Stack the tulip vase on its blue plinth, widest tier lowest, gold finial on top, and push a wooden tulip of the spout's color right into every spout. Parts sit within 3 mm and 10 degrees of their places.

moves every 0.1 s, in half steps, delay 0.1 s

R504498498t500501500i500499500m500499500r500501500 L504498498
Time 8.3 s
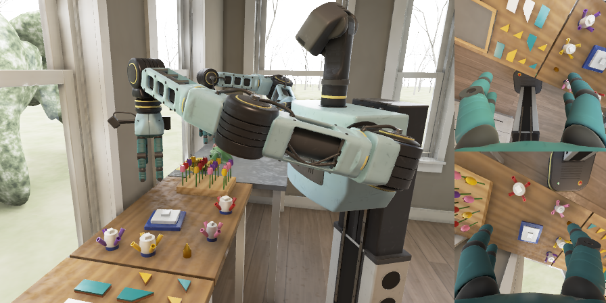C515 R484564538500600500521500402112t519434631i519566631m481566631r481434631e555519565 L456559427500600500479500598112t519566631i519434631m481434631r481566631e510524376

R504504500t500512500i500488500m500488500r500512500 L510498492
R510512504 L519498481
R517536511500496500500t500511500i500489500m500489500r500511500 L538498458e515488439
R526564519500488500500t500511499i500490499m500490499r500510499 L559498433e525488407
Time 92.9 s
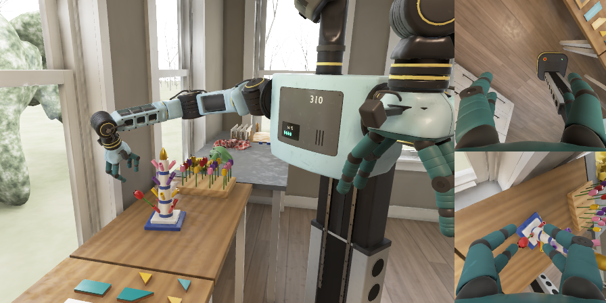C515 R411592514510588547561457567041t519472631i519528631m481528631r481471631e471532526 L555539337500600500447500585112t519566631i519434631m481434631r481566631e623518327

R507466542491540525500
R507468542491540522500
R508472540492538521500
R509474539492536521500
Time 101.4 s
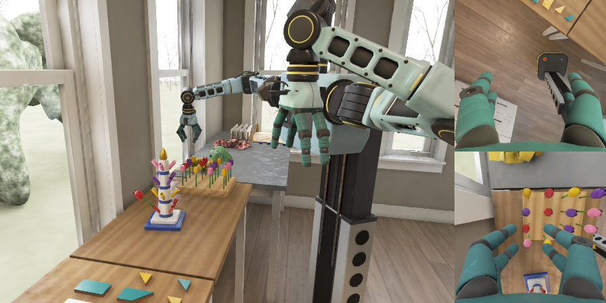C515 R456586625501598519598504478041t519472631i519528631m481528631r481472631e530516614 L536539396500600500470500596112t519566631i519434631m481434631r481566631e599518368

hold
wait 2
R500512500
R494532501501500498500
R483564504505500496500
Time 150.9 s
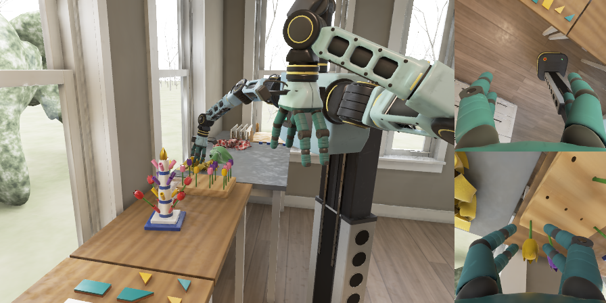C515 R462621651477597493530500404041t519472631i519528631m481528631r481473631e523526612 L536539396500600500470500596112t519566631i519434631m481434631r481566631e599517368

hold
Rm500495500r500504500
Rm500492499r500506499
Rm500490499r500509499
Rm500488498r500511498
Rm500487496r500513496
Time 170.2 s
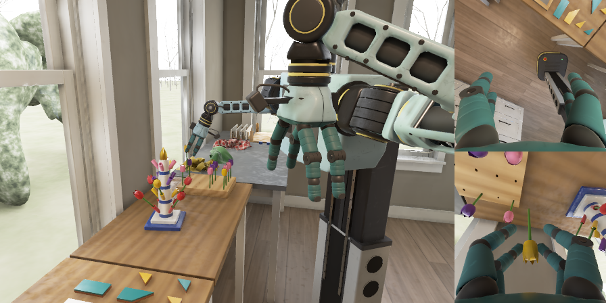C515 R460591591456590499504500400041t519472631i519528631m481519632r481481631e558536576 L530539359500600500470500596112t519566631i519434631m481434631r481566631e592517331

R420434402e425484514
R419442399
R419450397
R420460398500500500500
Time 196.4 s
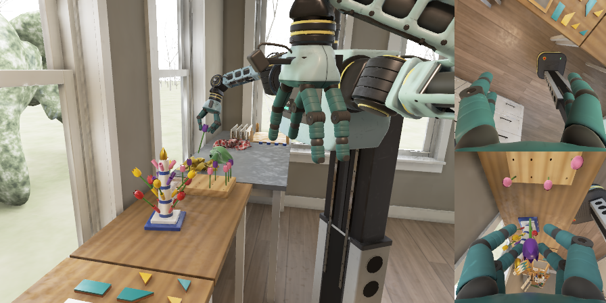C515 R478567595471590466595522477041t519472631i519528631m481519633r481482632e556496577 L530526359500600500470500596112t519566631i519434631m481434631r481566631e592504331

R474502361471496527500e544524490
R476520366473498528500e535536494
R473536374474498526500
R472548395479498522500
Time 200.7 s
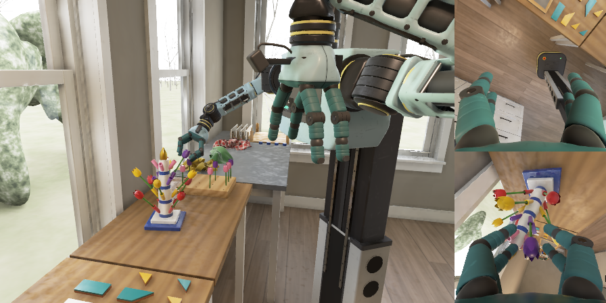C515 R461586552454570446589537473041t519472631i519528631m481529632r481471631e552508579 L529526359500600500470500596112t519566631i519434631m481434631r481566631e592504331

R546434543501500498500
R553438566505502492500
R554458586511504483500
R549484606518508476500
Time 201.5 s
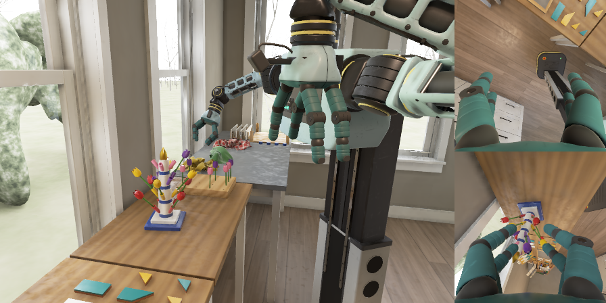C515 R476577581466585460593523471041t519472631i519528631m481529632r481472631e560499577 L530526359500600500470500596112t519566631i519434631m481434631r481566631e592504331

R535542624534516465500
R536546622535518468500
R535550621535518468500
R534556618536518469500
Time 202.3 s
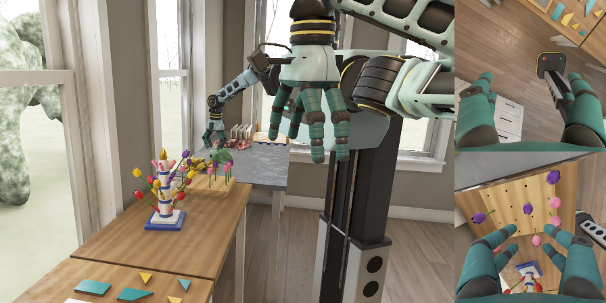C515 R488596622498600500590502457041t519472631i519528631m481529632r481472631e540500579 L530526359500600500470500596112t519566631i519434631m481434631r481566631e592504331

R515600547
R508592524510502495500
R502580511
R502558504506500499500
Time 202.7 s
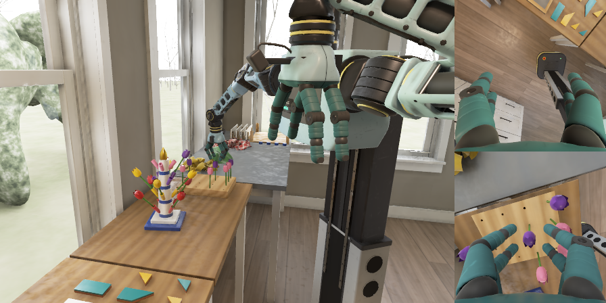C515 R490612631505599509588500453041t519472631i519528631m481529632r481472631e526509578 L529526359500600500470500596112t519566631i519434631m481434631r481566631e592504331

R502540501
R502522501
hold
hold
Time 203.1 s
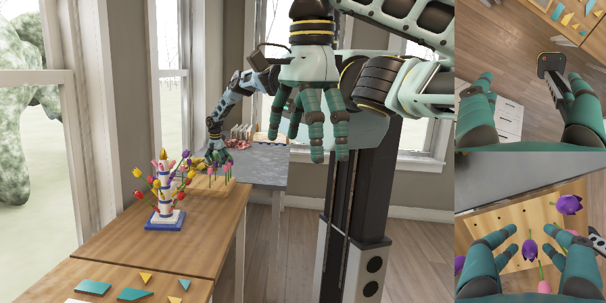C515 R490619631506599510588500453041t519472631i519528631m481529632r481472631e519515575 L529526359500600500470500596112t519566631i519434631m481434631r481566631e592504331

R503500499
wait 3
Rm500488500r500512500
hold
hold
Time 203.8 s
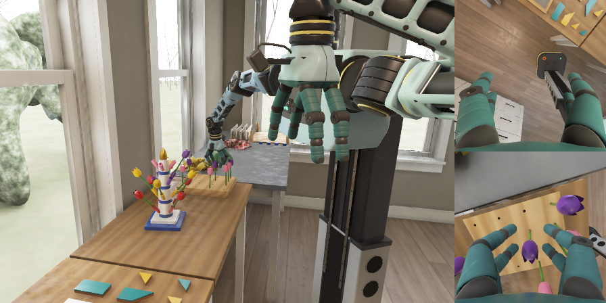C515 R490619631506599511588500453041t519472631i519528631m481526632r481474631e518516575 L529526359500600500470500596112t519566631i519434631m481434631r481566631e592504331

hold
Rm500494498r500506499
Rm500491497r500508498
Rm500489496r500511498
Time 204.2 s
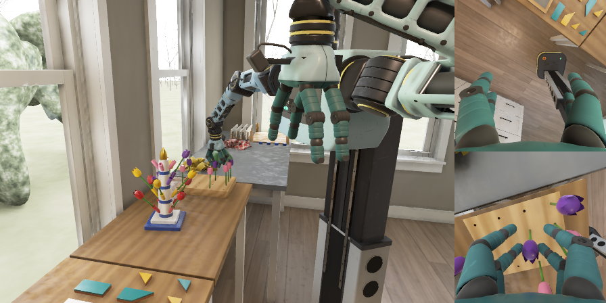C515 R490619631506599511588500453041t519472631i519528631m481520632r481481632e518516575 L529526359500600500470500596112t519566631i519434631m481434631r481566631e592504331

Rm500487495r500513497
Rm500486494r500515495
Rm500484494r500516494
hold
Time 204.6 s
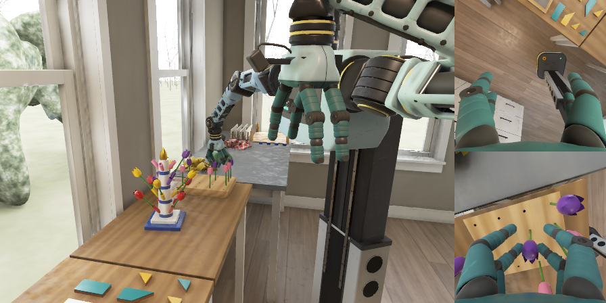C515 R490619631506599511588500453041t519472631i519528631m481519631r481481632e518516575 L529526359500600500470500596112t519566631i519434631m481434631r481566631e592504331

hold
R501484498
R501466498
R503440499
R502424497
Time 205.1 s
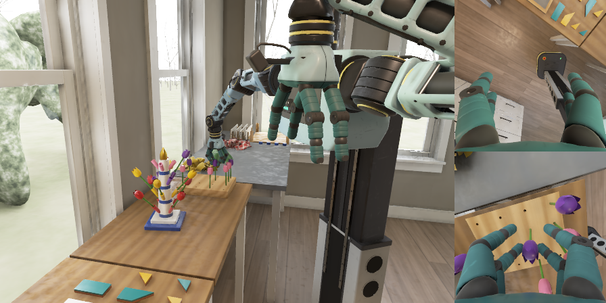C515 R490616631506599511588500453041t519472631i519528631m481519631r481482632e520514576 L529526359500600500470500596112t519566631i519434631m481434631r481566631e592504331

R492418490
R478422479e539456506
R461416461
R448408448
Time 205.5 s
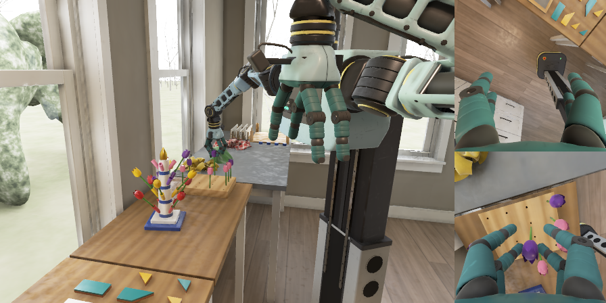C515 R488603629506599511588500453041t519472631i519528631m481519631r481482632e529506579 L530526359500600500470500596112t519566631i519434631m481434631r481566631e592504331

R439398435
R439396428
R441396420
R444398417
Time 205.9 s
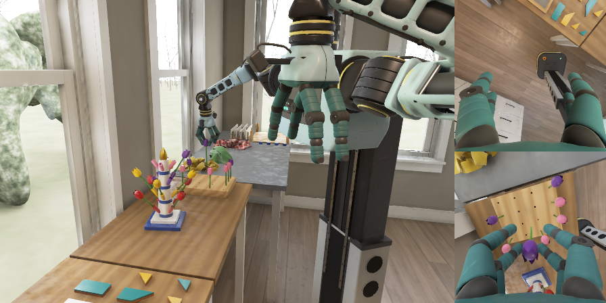C515 R478586618506599512588500453041t519472631i519528631m481519631r481482632e534498579 L529526359500600500470500596112t519566631i519434631m481434631r481566631e592505331

R447402412499500502500
R450406407501500503500
R453408402506500506500e513486499
R457412395508498510500
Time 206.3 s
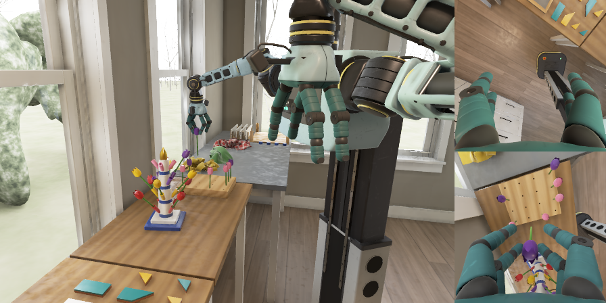C515 R468569604504599513588502453041t519472631i519528631m481519631r481482632e537493578 L529526359500600500470500596112t519566631i519434631m481434631r481566631e592505331

R461416390511498512500
R467420384514498516500
R473426379514498516500
R477432375515498517500
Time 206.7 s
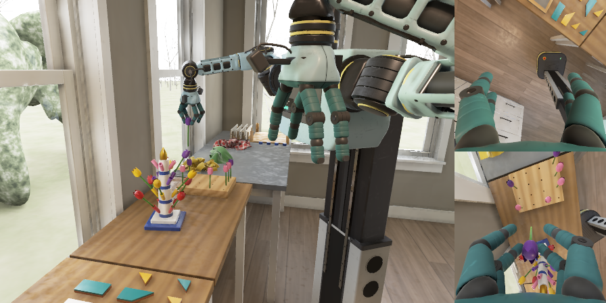C515 R461555585496598521588513455041t519472631i519528631m481519631r481482632e539491578 L529526359500600500470500596112t519566631i519434631m481434631r481566631e592504331

R483442369514498516500
R488450365514498516500e464518501
R497462363514498516500e448532500
R503472360515498517500
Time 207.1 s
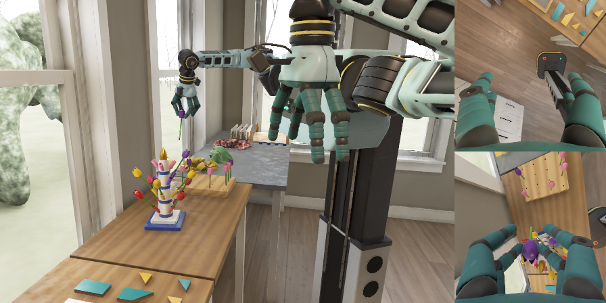C515 R458544564486594531587526458041t519472631i519528631m481519631r481482632e536491578 L529526359500600500470500596112t519566631i519434631m481434631r481566631e592504331

R511484358515498517500
R518496362515498514500
R519504391510498511500
R515508427506498506500
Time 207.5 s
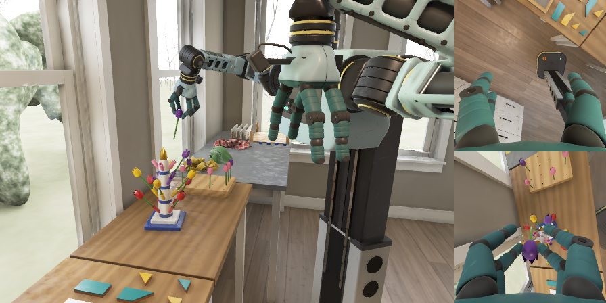C515 R459541540477589540584539462041t519472631i519528631m481519631r481482632e523500577 L529526359500600500470500596112t519566631i519434631m481434631r481566631e592504331

R514510455504500505500
R514512466503500502500
R514512466503500502500e466520486 Le498500499
R510510466503498502500e469506485 Le497500498
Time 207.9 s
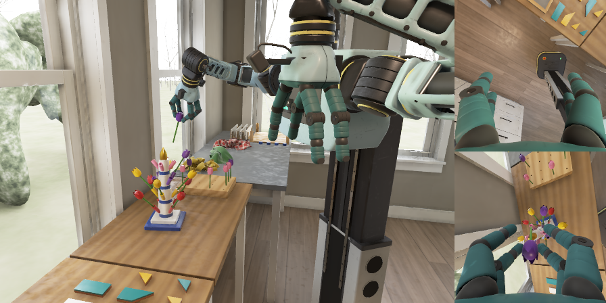C515 R461543532474587542583543463041t519472631i519528631m481519631r481482632e514507574 L530526359500600500470500596112t519566631i519434631m481434631r481566631e592504331

R508508465502498504500e469492485 Le497500498
R511508464504498505500e470482484 Le497500498
R520524446507500507500e450478471 Le497500501
R531546420512500510500e421472445
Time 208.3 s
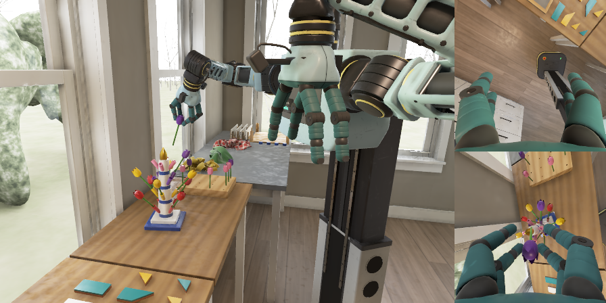C515 R462545525471585544582546465041t519472631i519528631m481519631r481482632e509507571 L529526359500600500470500596112t519566631i519434631m481434631r481566631e592505331

R537572408515498514500e400482423
R537592412516498515500e397492412
R528602437511498512500e419502418
R515604465507498507500e445514434
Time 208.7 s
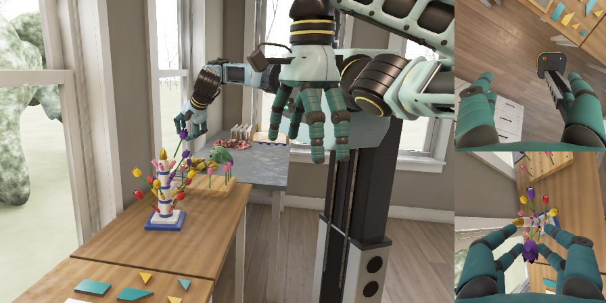C515 R468557511464578552578556470041t519472631i519528631m481519631r481482632e494504560 L529526359500600500470500596112t519566631i519434631m481434631r481566631e592504331

R502586494502500504500e474514467
R494570510e492518490
R490544515499500502500e501514503
R491526514
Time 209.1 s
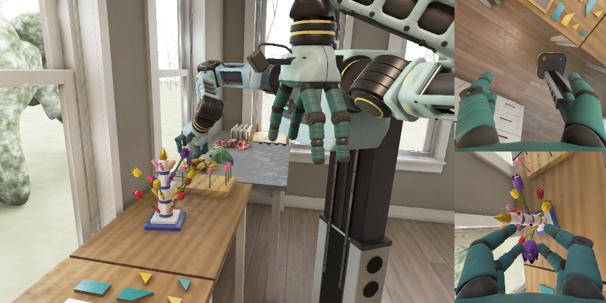C515 R468572509462575554576559472041t519472631i519528631m481519631r481482632e486506552 L529526359500600500470500596112t519566631i519434631m481434631r481566631e592505331

hold
hold
R502500501
hold
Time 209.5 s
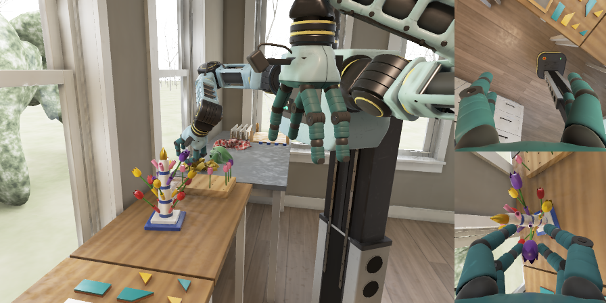C515 R467574510462575554576559472041t519472631i519528631m481519631r481482632e487508552 L529526359500600500470500596112t519566631i519434631m481434631r481566631e592505331

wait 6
R503500502
hold
hold
hold
R501500503502500501500
R498502506
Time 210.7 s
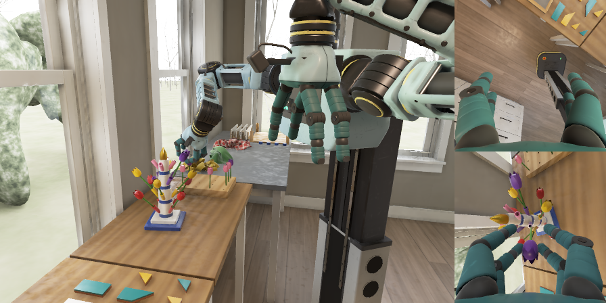C515 R467574510462575554576559472041t519472631i519528631m481519631r481482632e487508552 L529526359500600500470500596112t519566631i519434631m481434631r481566631e592505331

R495508508
R493516512502500501500
R488524516
R487528518
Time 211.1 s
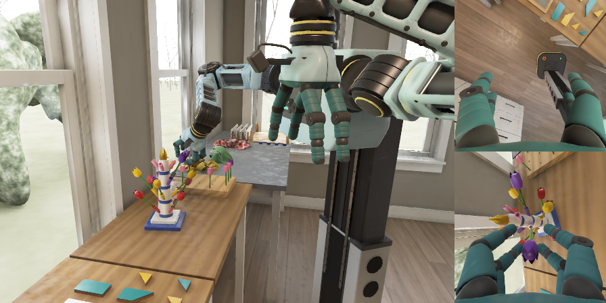C515 R465576511461574555576560473041t519472631i519528631m481519631r481482632e487508553 L530526359500600500470500596112t519566631i519434631m481434631r481566631e592505331

R488528519
R489524517
R491518514
R495512508
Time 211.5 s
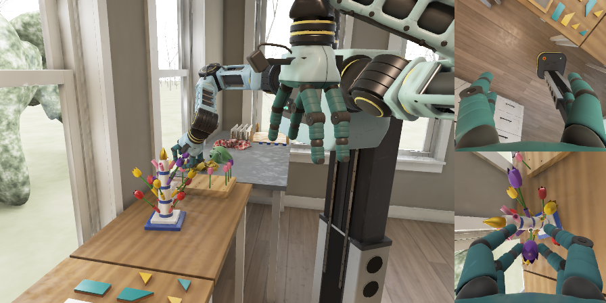C515 R463581514461574555576560473041t519472631i519528631m481519631r481482632e488510554 L529526359500600500470500596112t519566631i519434631m481434631r481566631e592505331

hold
R501504503
hold
hold
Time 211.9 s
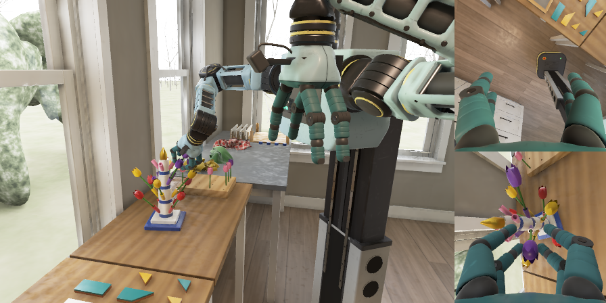C515 R462582515461574555576560473041t519472631i519528631m481519631r481482632e488510554 L529526359500600500470500596112t519566631i519434631m481434631r481566631e592505331

hold
Rm500510500r500490500
Rm500512500r500488500
Rm500512500r500488500
Rm500509500r500491500
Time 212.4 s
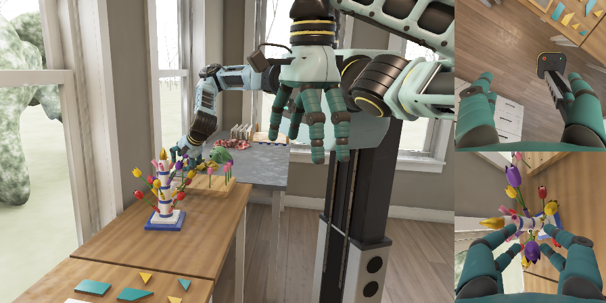C515 R462582515461574555576560473041t519472631i519528631m481526631r481474632e488510554 L529526359500600500470500596112t519566631i519434631m481434631r481566631e592505331

Rm500502500r500498499
Rm500499500r500501499
Rm500497500r500503499
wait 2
R509488494
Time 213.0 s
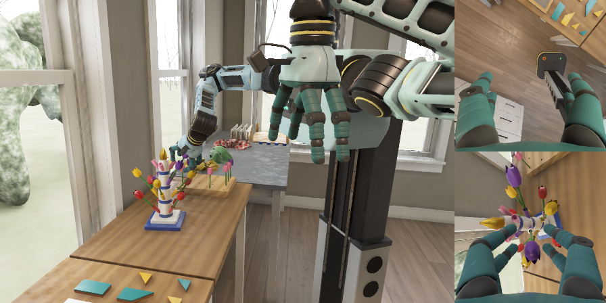C515 R462582515461574555576560473041t519472631i519528631m481529631r481471631e488510554 L529526359500600500470500596112t519566631i519434631m481434631r481566631e592505331

R516474486
R528452475
R533438471
R524434489500500500500
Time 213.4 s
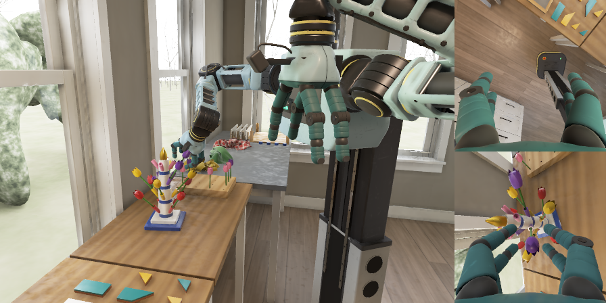C515 R465577512461574555576560473041t519472631i519528631m481528631r481472631e488509554 L529526359500600500470500596112t519566631i519434631m481434631r481566631e592505331

R508440517501498498500
R488452564502496494500
R475464600501492491500
R468478626501488487500
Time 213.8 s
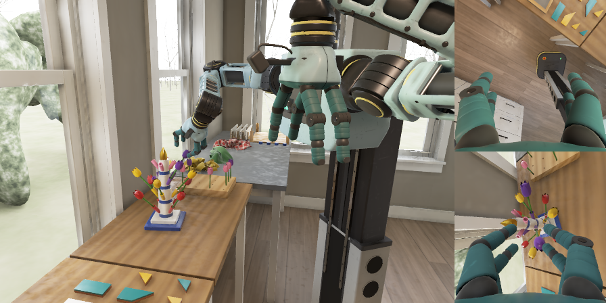C515 R466567516462575554577558474041t519472631i519528631m481528631r481472631e491506558 L529526358500600500470500596112t519566631i519434631m481434631r481566631e592505331

R470490637501484484500
R474498642503482481500
R480504644503482481500
R486508642503480481500e636532536
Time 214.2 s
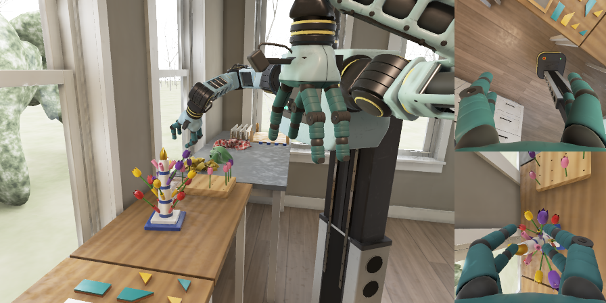C515 R460566539465579550585549482041t519472631i519528631m481528631r481472631e515509574 L530526359500600500470500596112t519566631i519434631m481434631r481566631e592505331

R493512642503480481500e625534522
R502516643503478481500
R512520642502478482500
R519522642502478482500
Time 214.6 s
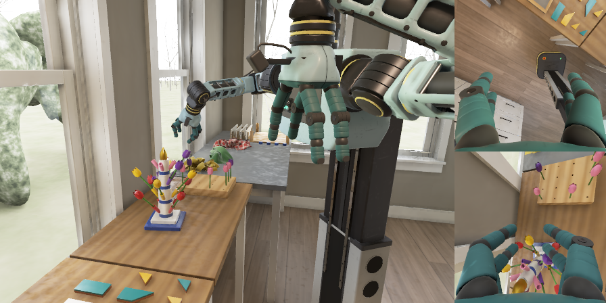C515 R459568563469583547592538493041t519472631i519528631m481528631r481472631e537515579 L529526359500600500470500596112t519566631i519434631m481434631r481566631e592504331

R527524640502480482500e577508494
R534526637500480481500e566508492
R543528634500478481500
R550530631500478481500
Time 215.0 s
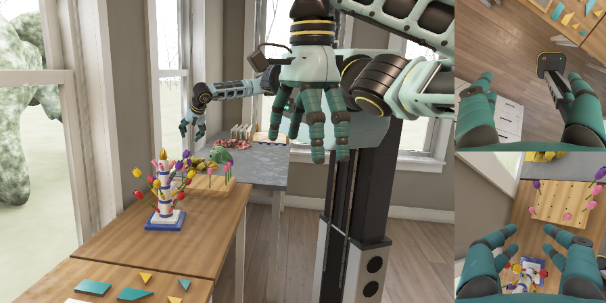C515 R463573586473586543596527505041t519472631i519528631m481528631r481472631e551516579 L530526359500600500470500596112t519566631i519434631m481434631r481566631e592504331

R559534627499478483500
R565536622499478483500e539494491
R573540617499478483500e534498491
R579542611499476483500e529498492
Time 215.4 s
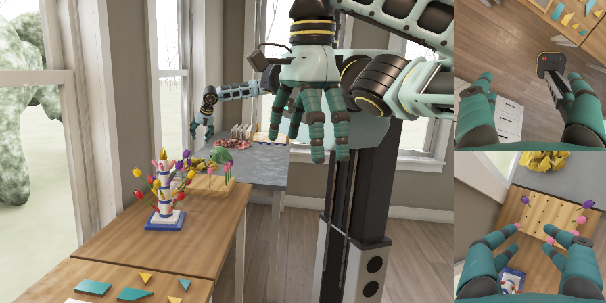C515 R473579608478590538597517517041t519472631i519528631m481528631r481472631e559515577 L530526359500600500470500596112t519566631i519434631m481434631r481566631e592505331

R585546606499476483500e523498493
R591548600499476483500e520498494
R596552591499478483500e519506493
R597560582498480485500e514514492
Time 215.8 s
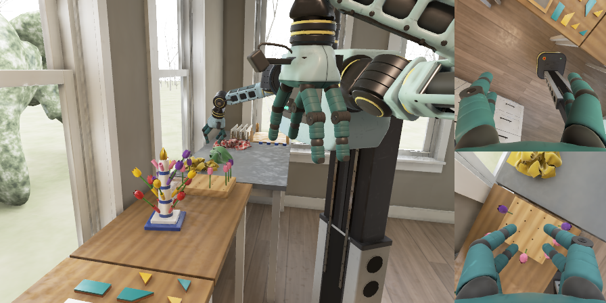C515 R487587626482592534595507531041t519472631i519528631m481528631r481472631e563515576 L530526359500600500470500596112t519566631i519434631m481434631r481566631e592505331

R594568571499482487500
R586582559499486490500
R571590545
R546594524500496496500e482542498
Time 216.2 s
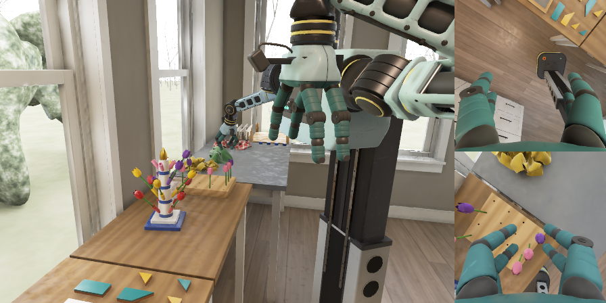C515 R503600638485594531591501541041t519472631i519528631m481528631r481472631e564518575 L530526359500600500470500596112t519566631i519434631m481434631r481566631e592504331

R521590511501498498500
R506574502
R500554500
R501534498
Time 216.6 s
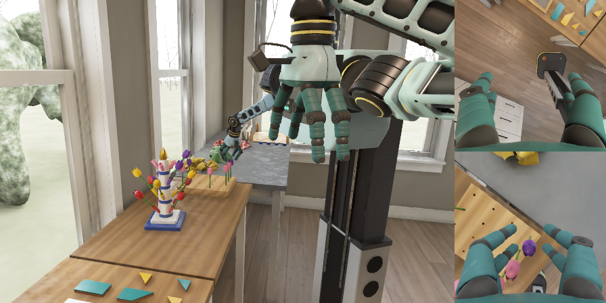C515 R507615641486594531591500542041t519472631i519528631m481528631r481472631e560525575 L530526359500600500470500596112t519566631i519434631m481434631r481566631e592505331

R499518497
hold
hold
R501500498
